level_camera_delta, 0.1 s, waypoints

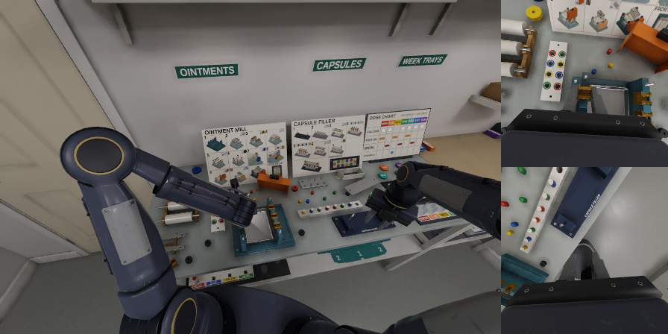R 413 532 287, 0 100 0, 76 0 -65, 30. L -46 588 375, -10 83 55, 98 0 18, 23. Base. Camera 706, 0 69 72, 100 0 0

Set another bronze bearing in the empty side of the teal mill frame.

R500500499500499499500 L500507500500500500478 B500501500
